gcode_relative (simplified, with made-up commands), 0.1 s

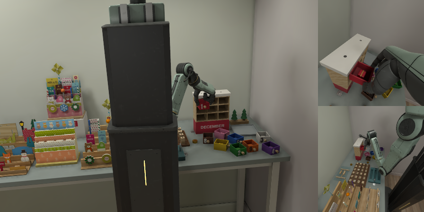R 419 -300 217, 31 4 -95, 11 -99 -1, 32, tips 20 21 148, 20 91 150, 8 54 76, -13 52 68. Base. Camera -1219 -98 781, 94 3 -33, 1 -100 -5

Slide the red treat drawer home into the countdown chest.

G91 G1 X3.4 Y0.5 Z-0.1 A0.0 B0.0 C0.0 S17.0
